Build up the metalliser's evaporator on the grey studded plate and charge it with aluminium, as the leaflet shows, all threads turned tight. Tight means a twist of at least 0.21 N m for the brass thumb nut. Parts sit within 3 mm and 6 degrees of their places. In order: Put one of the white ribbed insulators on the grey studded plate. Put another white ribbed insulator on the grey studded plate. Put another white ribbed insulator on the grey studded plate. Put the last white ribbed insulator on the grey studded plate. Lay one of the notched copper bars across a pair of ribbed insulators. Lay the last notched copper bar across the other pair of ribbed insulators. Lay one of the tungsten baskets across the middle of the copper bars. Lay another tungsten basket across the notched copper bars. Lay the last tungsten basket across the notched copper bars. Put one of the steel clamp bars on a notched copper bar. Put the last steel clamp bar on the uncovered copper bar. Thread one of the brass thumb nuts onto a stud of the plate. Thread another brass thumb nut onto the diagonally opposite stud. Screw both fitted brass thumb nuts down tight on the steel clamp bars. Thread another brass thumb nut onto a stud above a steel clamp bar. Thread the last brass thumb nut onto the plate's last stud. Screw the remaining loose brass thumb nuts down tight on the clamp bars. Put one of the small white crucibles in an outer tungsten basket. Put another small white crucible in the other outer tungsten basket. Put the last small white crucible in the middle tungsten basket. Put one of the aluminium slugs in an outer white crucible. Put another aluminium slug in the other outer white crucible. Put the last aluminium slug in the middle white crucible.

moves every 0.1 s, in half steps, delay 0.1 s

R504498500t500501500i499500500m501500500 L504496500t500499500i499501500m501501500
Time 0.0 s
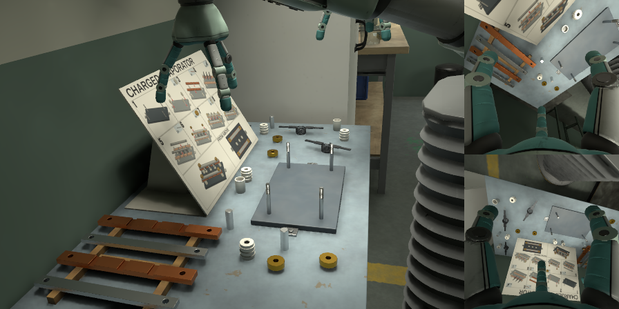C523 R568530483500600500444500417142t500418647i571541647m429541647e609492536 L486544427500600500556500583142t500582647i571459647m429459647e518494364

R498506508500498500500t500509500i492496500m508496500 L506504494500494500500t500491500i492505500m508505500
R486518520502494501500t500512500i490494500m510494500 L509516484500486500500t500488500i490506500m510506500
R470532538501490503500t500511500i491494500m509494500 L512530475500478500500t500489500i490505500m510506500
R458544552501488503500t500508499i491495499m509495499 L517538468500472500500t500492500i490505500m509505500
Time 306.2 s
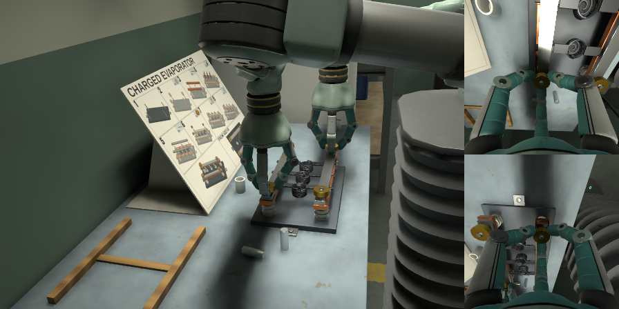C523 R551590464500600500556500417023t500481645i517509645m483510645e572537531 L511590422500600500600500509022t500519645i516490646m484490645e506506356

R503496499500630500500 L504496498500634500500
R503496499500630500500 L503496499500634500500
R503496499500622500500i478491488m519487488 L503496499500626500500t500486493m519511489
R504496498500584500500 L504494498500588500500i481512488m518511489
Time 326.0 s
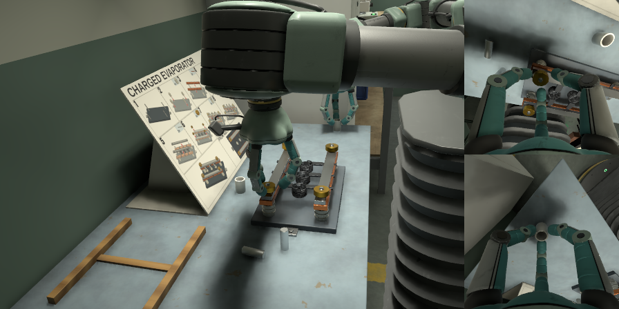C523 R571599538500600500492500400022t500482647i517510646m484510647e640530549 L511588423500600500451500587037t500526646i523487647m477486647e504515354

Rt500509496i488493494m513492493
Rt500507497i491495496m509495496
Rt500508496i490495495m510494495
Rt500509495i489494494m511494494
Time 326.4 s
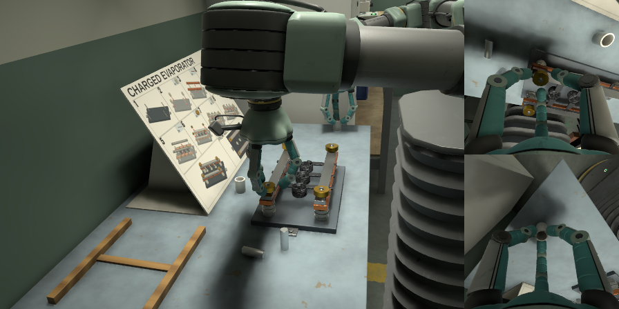C523 R571599538500600500492500400018t500483646i515509646m486508646e640530549 L511588423500600500451500587037t500526646i523487647m477486647e504515354

Rt500510496i489493494m512493494
hold
Rt500510495i487492493m513492493
R501492498t500510495i488493493m512493493
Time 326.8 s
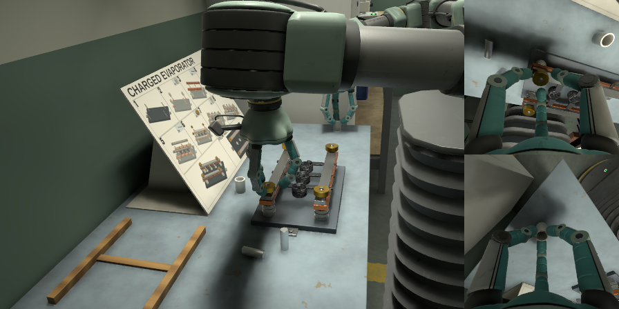C523 R571599538500600500492500400018t500483646i515509646m486508646e640530549 L511588423500600500451500587037t500526646i523487647m477486647e504515354

R501470498
R501442498t500509496i489493494m511493494
R501408498
R500386496
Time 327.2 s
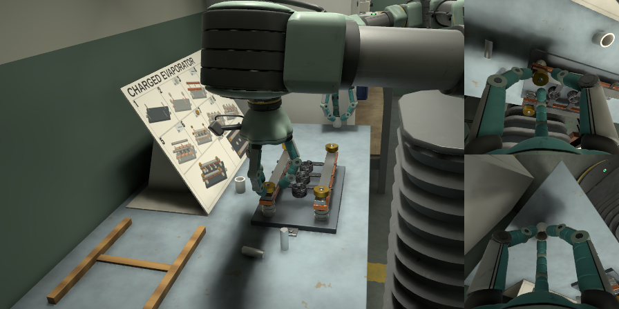C523 R571595538500600500492500400018t500483646i515509646m486508646e641529549 L511588423500600500451500587037t500526646i523487647m477486647e504515354

R500372493500502500500
R496372486500506500500t500511494i486492492m514492492e476472502 Le501500503
R484390460501508498500t500513493i484491491m515491491
R471414432501510498500t500514493i483490490m517490490
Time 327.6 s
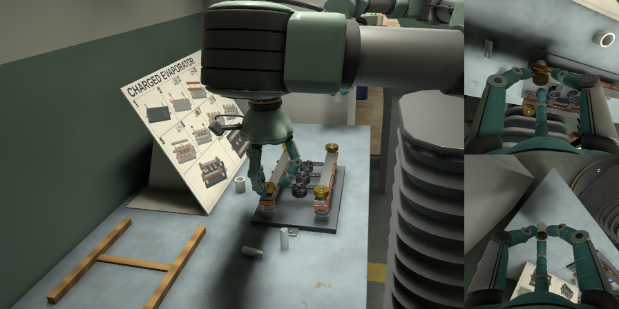C523 R571575537499600500491500400018t500483646i515508646m486508646e640526549 L511588422500600500451500587037t500526646i523487647m477486647e504515354

R460448402501508498500t500515493i482489489m518489489
R452474388500510500500t500515492i481489488m519489488
R450492380500510500500
R448498379498510499500
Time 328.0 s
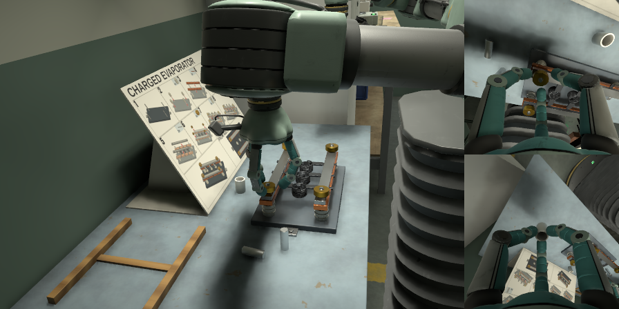C523 R564563523500600501485501401017t500484645i515508645m486508646e627521550 L511588422500600500451500587037t500526646i523487647m477486647e504515354

R450498380498510499500
R450498380497508501500
R450498380499510502500e372502464
R448498379499510502500e371498454
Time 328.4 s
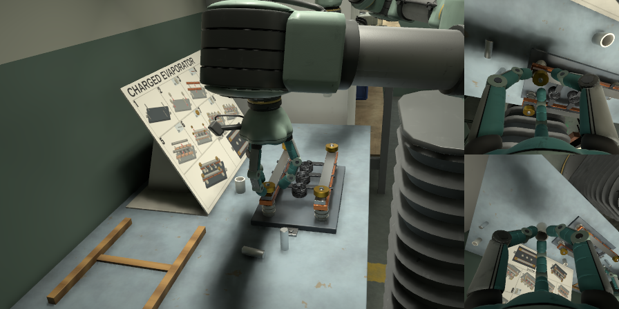C523 R555564502501600501479501402017t500484645i515509645m486508646e605521547 L511588423500600500451500587037t500526646i523487647m477486647e504515354

R448498379500510500500e369502443
R450500380500510500500e372506434
R450498380500510500500
R452502381499510502500
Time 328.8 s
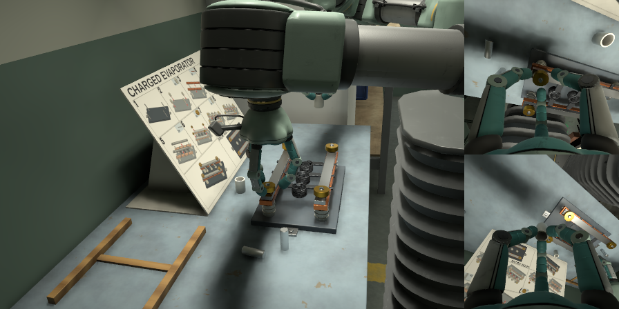C523 R546564481500600501473501404017t500484645i515509645m486508646e582521538 L511589422500600500451500587037t500526646i523487647m477486647e504515354

R453518386499508502500
R458542401499508502500
R472566433
R486580464
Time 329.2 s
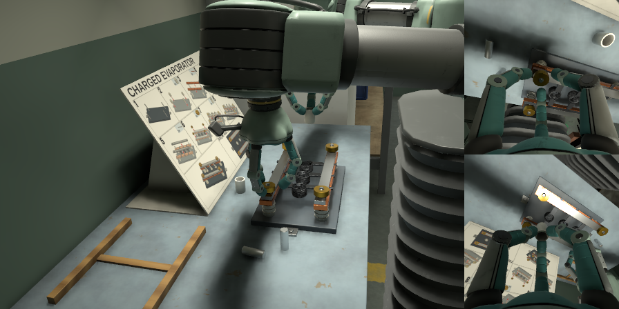C523 R537567461500600501468501405017t500484645i515509645m486508646e563524523 L511589422500600500451500587037t500526646i523487647m477486647e504515354

R498578487
R502566497
R503546499
R503530499
